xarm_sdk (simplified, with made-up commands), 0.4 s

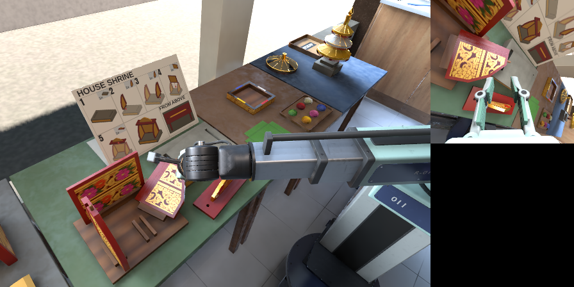R 461 -555 176, -24 -58 -77, -64 -51 58, 34. Base. Camera 774 -180 772, -54 -45 -71, -70 71 9
arm.set_servo_cartesian([460.8, -555.5, 175.8, 143.0, -14.3, -40.9])
arm.set_gripper_position(301)
base.move(0.0, 0.0, 0.0)

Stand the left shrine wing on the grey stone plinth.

arm.set_servo_cartesian([457.0, -535.1, 155.1, 128.6, -11.2, -22.5])
base.move(-0.2, 0.0, 0.0)
